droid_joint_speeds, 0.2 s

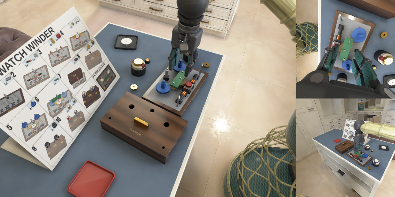R joints 122 40 78 108 116 91 5, 660 -106 110, 0 1 -100, 87 -49 0, 47. Torso joints 406. Base. Camera 768 517 653, 0 -65 -76, -100 -4 3

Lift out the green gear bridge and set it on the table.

[-0.01, 0.01, 0.00, 0.01, -0.01, 0.00, 0.00, 0.58, 0.001, 0.000, 0.000, 0.00]
